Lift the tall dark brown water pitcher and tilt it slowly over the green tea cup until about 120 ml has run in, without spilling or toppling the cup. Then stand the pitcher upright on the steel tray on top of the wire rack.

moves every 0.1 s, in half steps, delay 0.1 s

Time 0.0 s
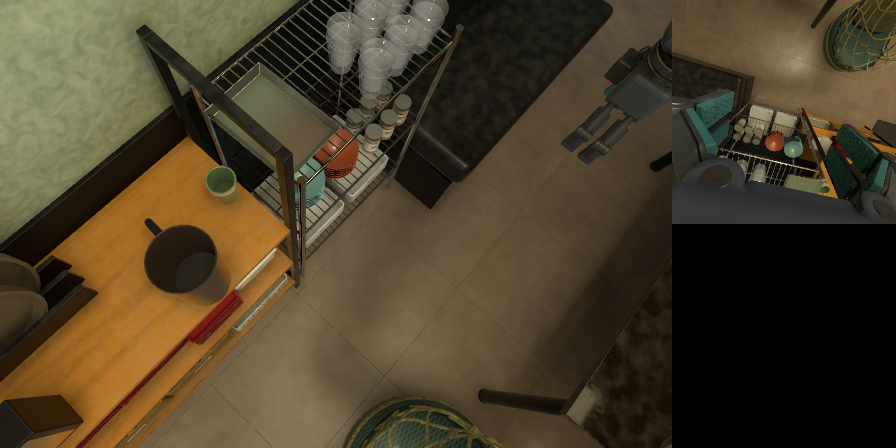C572 R612651343500600500432500426112e561551242

hold
R498502501501502502500
R497508503500504504500
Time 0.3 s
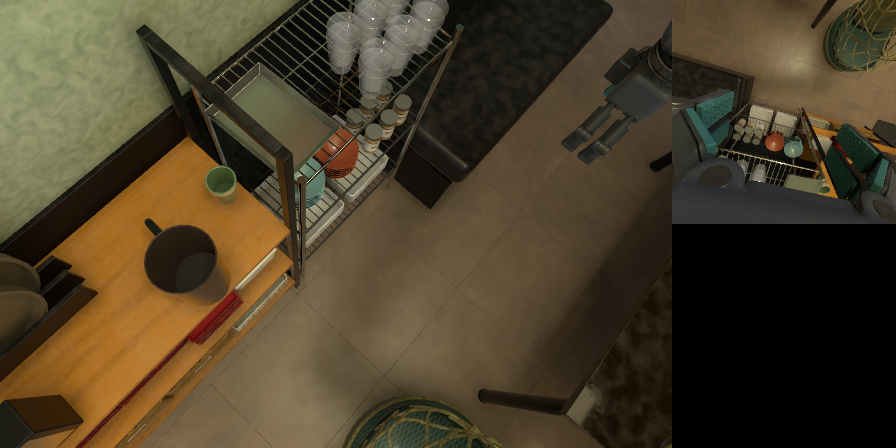C572 R612652343499600501432500427112e561551243

R494516507502508510500
R492524512503512516500
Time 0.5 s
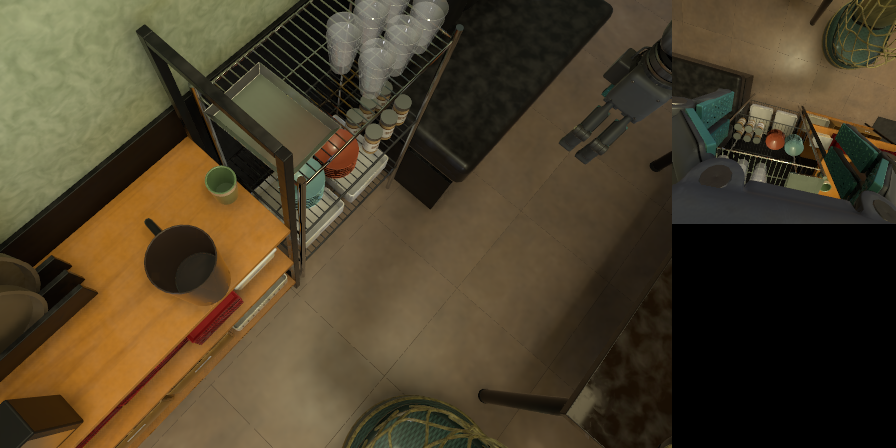C572 R612653344497600501431499428112e562551243

R487530516502518521500
R484538518504522524500
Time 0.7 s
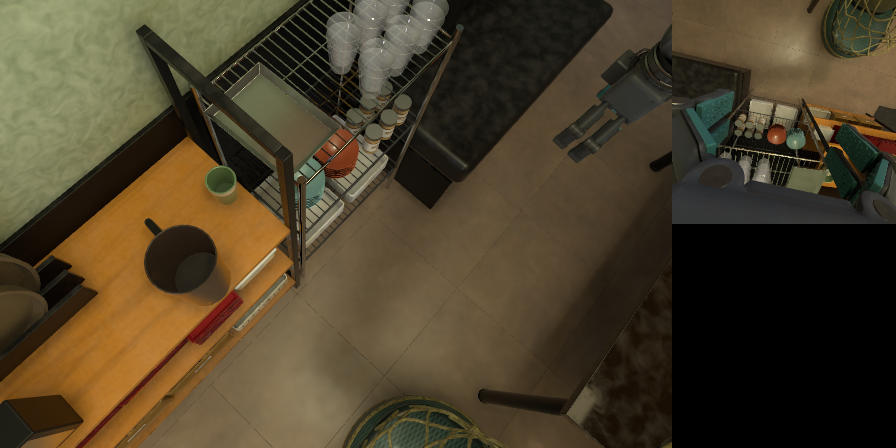C572 R611655345491600502427495432112e564550245

R482542519504524529500e550484535
R482542519502524530500e558482538
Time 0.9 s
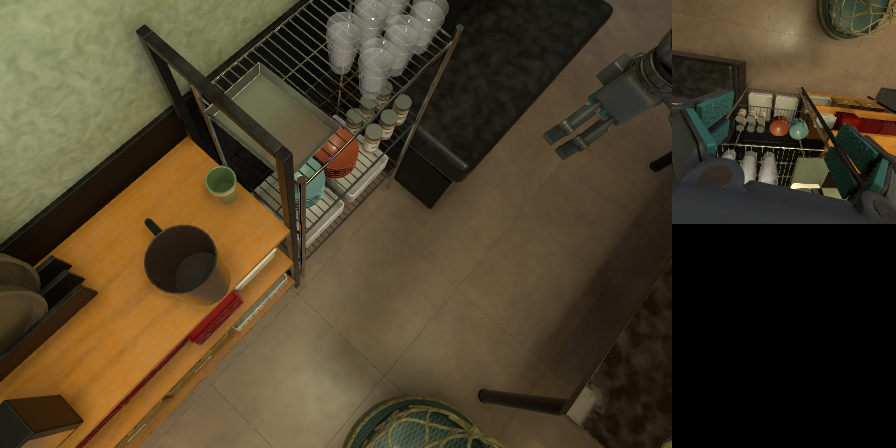C572 R608661348479598505421486440112e570549251

R482540519502524530500e558486538
R479540518502524530494e555490537
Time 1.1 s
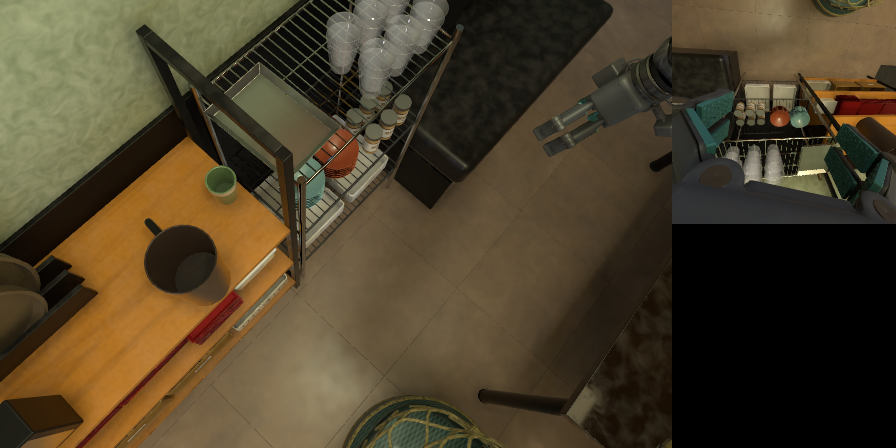C572 R607666350469595507418477447112e576547256

R477538517500524530500e558492538
R477536512497524529492e559494540
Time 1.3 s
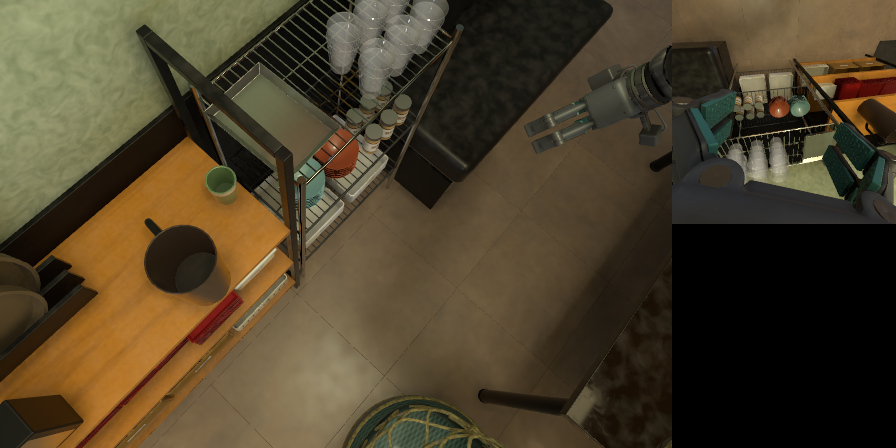C572 R605669352462592510417471453106e579547258

R479536511497524529500
R476536510497524529496
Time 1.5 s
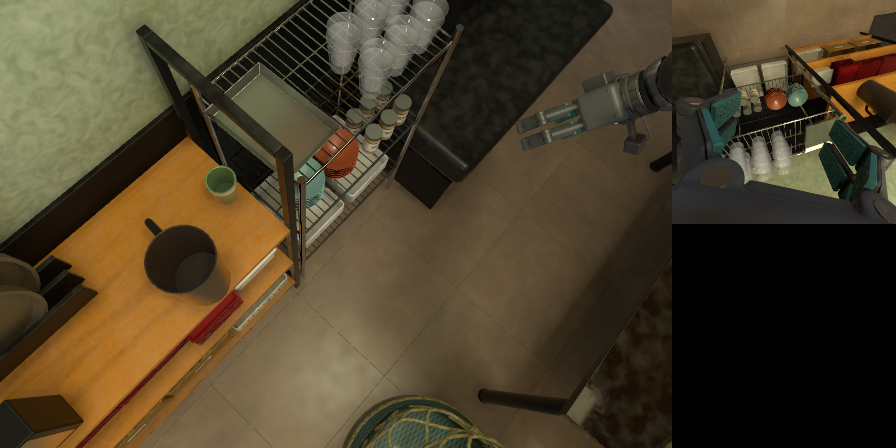C572 R602674354451586513417458463101e588546264

R475534508496524530500
R475532507494524531496
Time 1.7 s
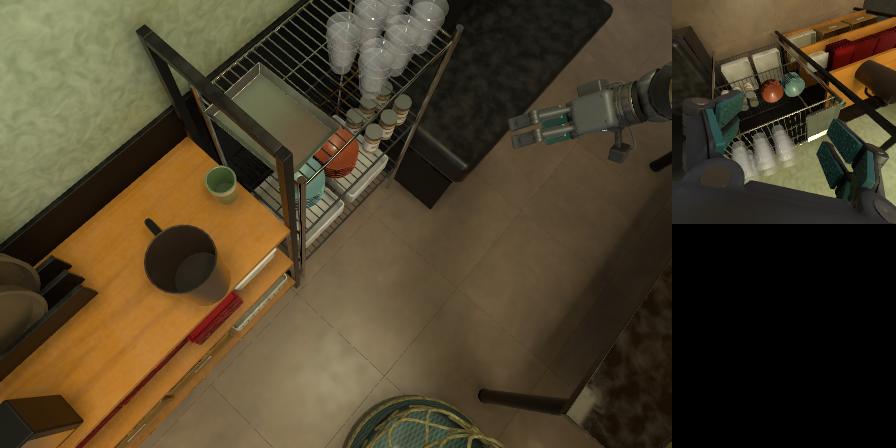C572 R599677354445582516418451469097e591546266

R474530505494522531500
R472530506491522530495
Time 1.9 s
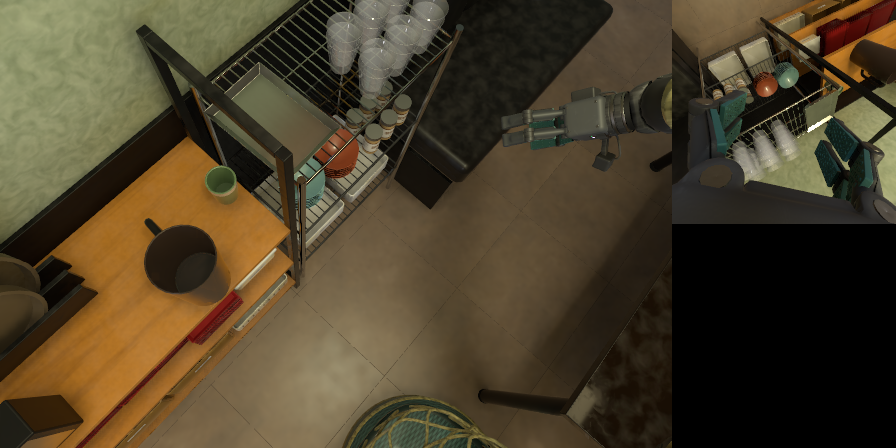C572 R596682355435574520424439480092e601547273

R471530504491520530500
R470528500491520530496
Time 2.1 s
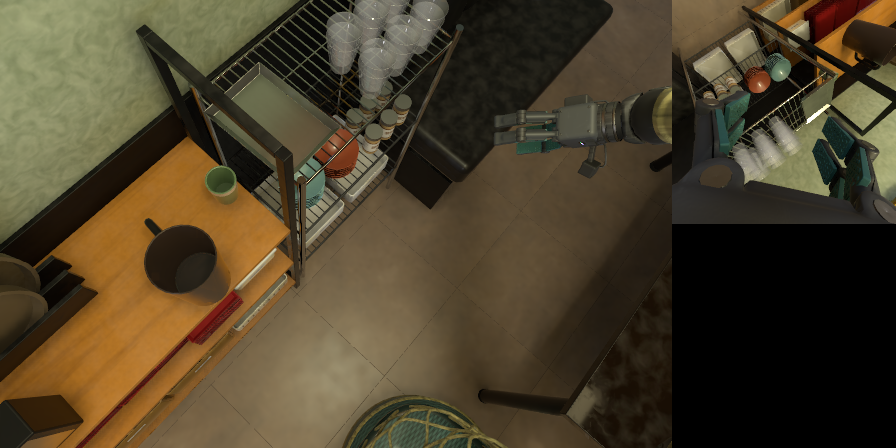C572 R594684356431569522428432486087e603548276

R469526498489520531500e564516542
R468524496487520530496e563520545
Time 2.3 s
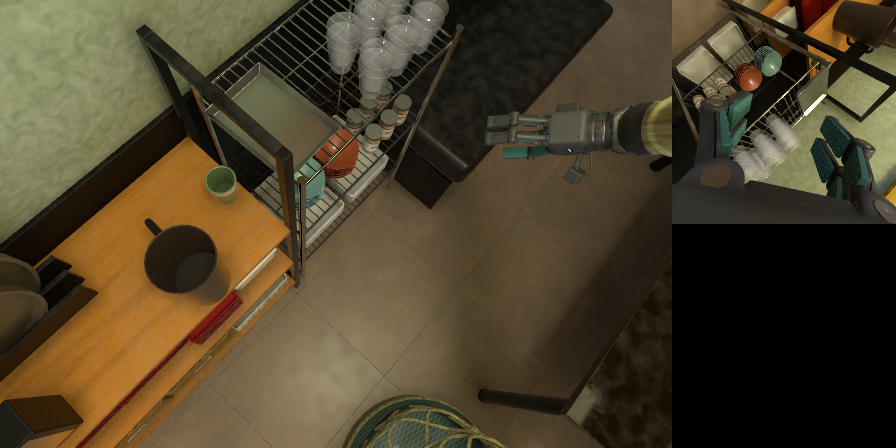C572 R589688356424560526438422496083e613550283

R467524495487520530500e558524545
R465524495485518530495e554528544
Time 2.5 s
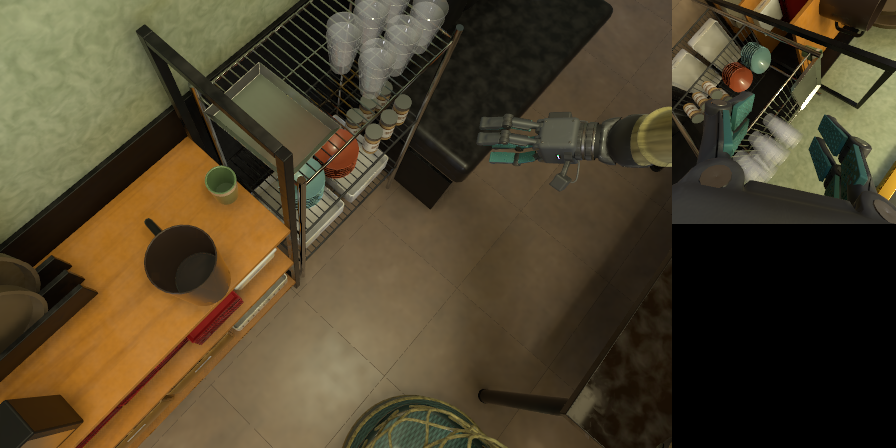C572 R586691356420552529447415505079e619552288

R462522492485516530500
R463520490485516530496
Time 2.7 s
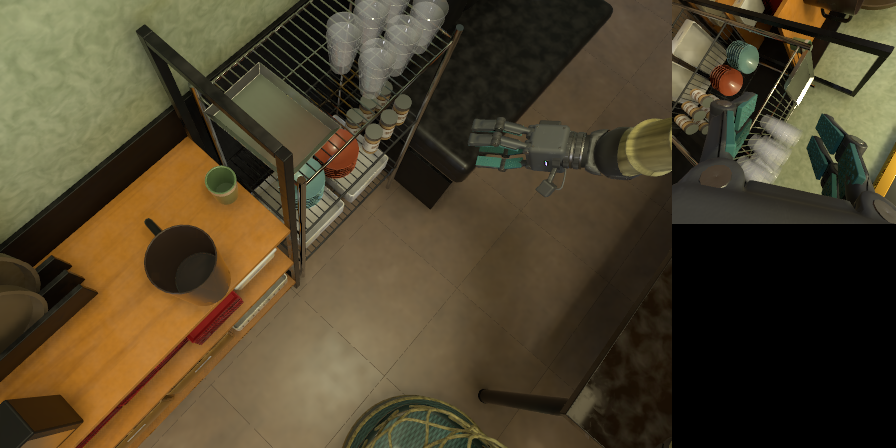C572 R581694355416545531457411513073e625556292

R461518486482516529500
R459516485482514529496
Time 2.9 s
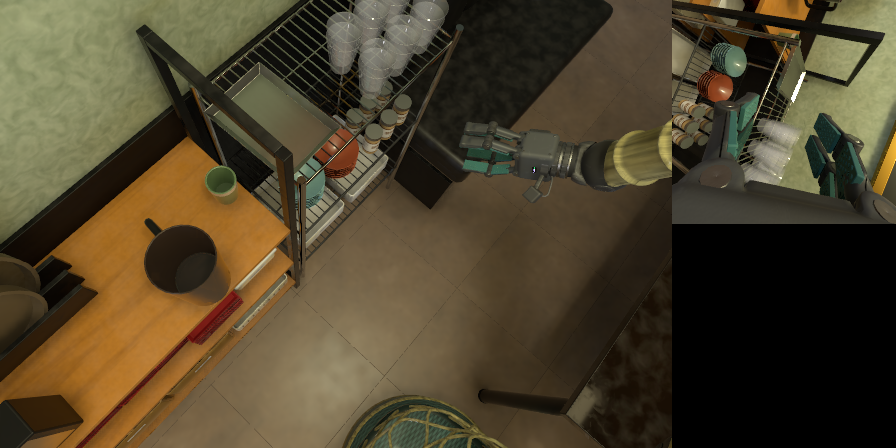C572 R577696354413537534469408522069e630560297

R456516484482514529500
R455516482480514530495
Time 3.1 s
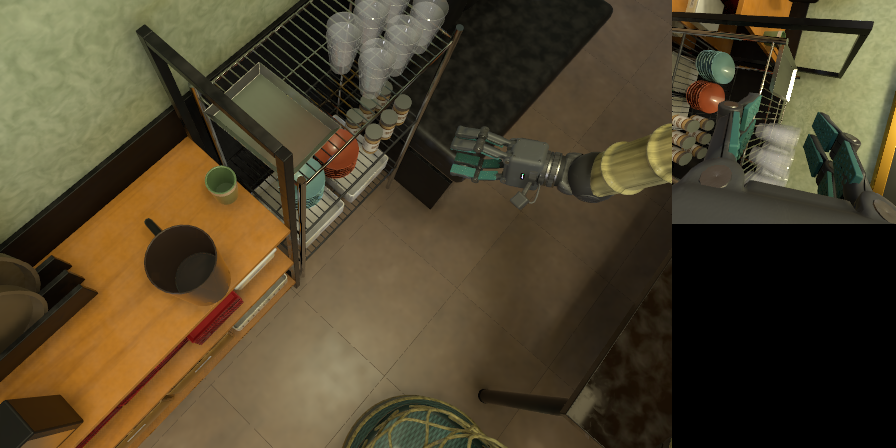C572 R574697353412531535478406527065e632562299

R453514481478512529500
R451512477478510529496
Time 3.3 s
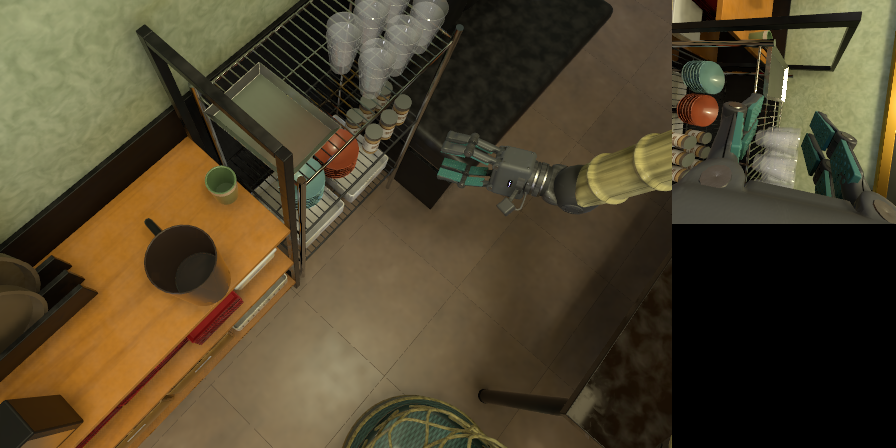C572 R567699350410523538493408538060e639569307

R450508474478510529500
R446508471477510527496
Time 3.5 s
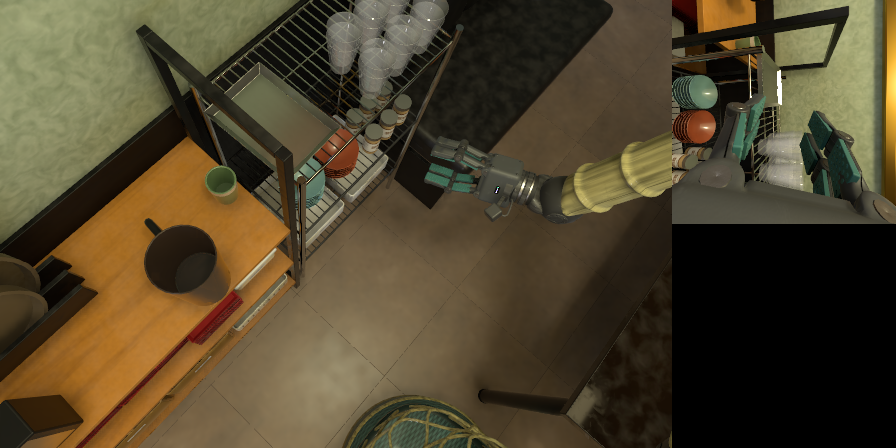C572 R562700348410516540505411546055e643575311

R444508470476508526500
R441504469474508526495e515556539
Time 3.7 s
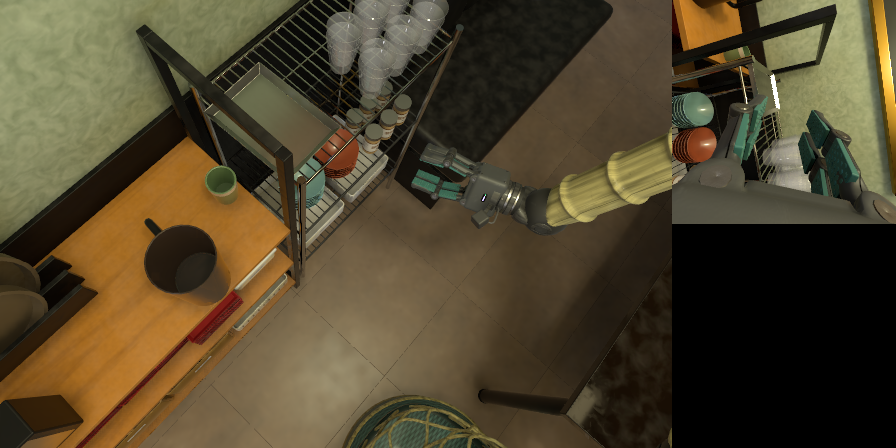C572 R555701345410511542515417553051e645581315

R440504467474506526500e510556539
R437502464474506526496e503558538
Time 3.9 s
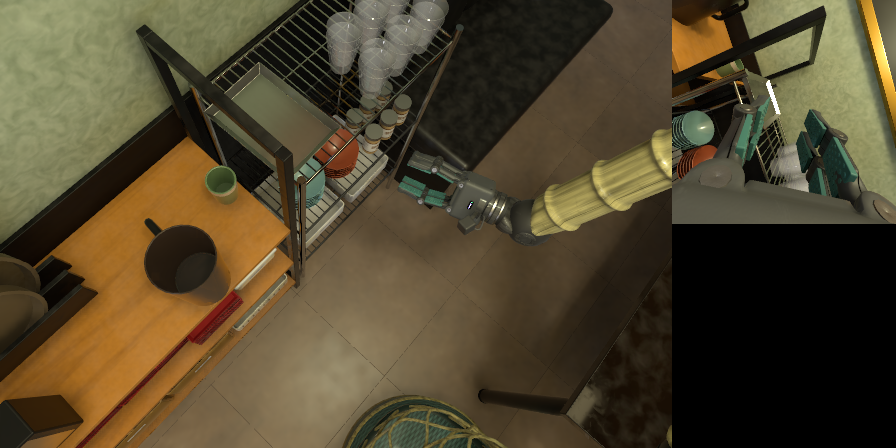C572 R551701342410507544523422559046e646584317

R433500461472506525500e496558537
R430498458471506523497e489556535
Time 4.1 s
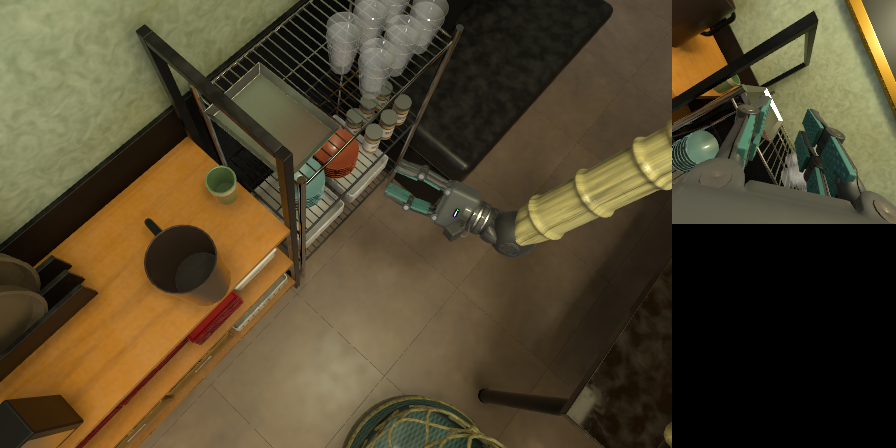C572 R542702338411502546533434567042e646593324

R427496457470504522500e479552531
R424496454470504522500e462546529
